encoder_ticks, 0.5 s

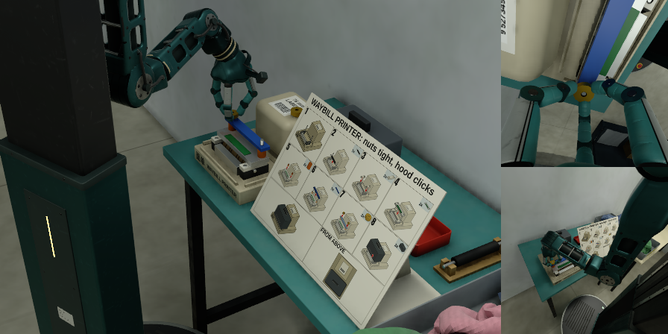R joints -5 -9 112 -25 -72 -141, 380 -17 132, -1 0 -100, -83 55 1, 22, tips 0 -20 151, 16 10 152, -16 9 151. Torso joints 828. Base. Camera -843 -955 994, 68 49 -55, 59 -81 0
1991,1947,3320,1767,1229,449,22,0,-20,151,16,10,152,-16,9,151,828,0,0,2048

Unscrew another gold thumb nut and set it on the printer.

1969,1963,3305,1698,1166,581,27,0,-22,151,18,11,152,-18,10,152,828,0,0,2048
